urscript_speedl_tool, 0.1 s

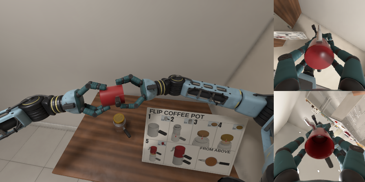R -58 293 293, -97 0 -24, 18 60 -77, 76, tips 19 -46 131, 19 46 131, -19 45 131, -19 -45 131. L -117 294 279, 97 0 24, -11 -88 47, 55, tips 19 35 130, 19 -36 131, -19 -36 131, -19 36 131. Base. Camera 663, 0 69 73, 100 0 0

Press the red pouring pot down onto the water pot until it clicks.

speedl(in_tool([0.000, 0.000, 0.000, 0.00, 0.00, 0.00]), a=5) # right
rq_move(83) # right
set_thumb([0.000, 0.000, 0.000]) # right
set_index([0.000, 0.000, 0.000]) # right
set_middle([0.000, 0.000, 0.000]) # right
set_ring([0.000, 0.000, 0.000]) # right
speedl(in_tool([0.000, 0.000, 0.000, 0.00, 0.00, 0.00]), a=5) # left
rq_move(163) # left
set_thumb([0.000, 0.000, 0.000]) # left
set_index([0.000, 0.000, 0.000]) # left
set_middle([0.000, 0.000, 0.000]) # left
set_ring([0.000, 0.000, 0.000]) # left
set_base([0.000, 0.000, 0.00])
